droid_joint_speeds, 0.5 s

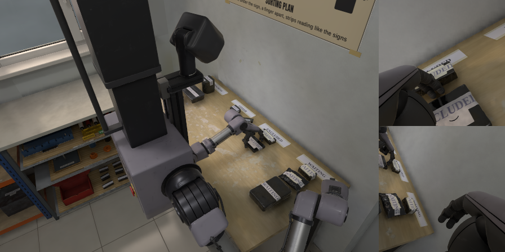R joints 8 44 131 54 -71 -9, 499 -310 224, 31 3 -95, 75 61 26, 73, tips 15 3 125, 24 90 125, 5 90 125, -11 40 66, -27 38 60. L joints 21 -4 86 4 -70 3, 603 206 16, 0 -18 -98, -100 0 0, 87, tips 15 4 124, 25 -97 125, 5 -100 125, -11 -41 64, -27 -38 59. Torso joints 390. Base. Camera -110 -586 1075, 30 69 -66, 88 -47 -9

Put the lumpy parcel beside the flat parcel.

[0.00, 0.00, 0.00, 0.00, 0.00, 0.00, 0.24, 0.000, 0.000, 0.000, 0.000, 0.000, 0.000, 0.000, 0.000, 0.000, 0.000, 0.000, 0.000, 0.000, 0.000, 0.000, 0.02, 0.10, 0.28, 0.09, -0.25, -0.07, 0.26, 0.000, -0.017, 0.000, -0.003, 0.017, 0.000, 0.000, 0.027, 0.000, 0.000, 0.000, 0.002, 0.000, 0.000, 0.000, 0.000, 0.000, 0.000, 0.000]
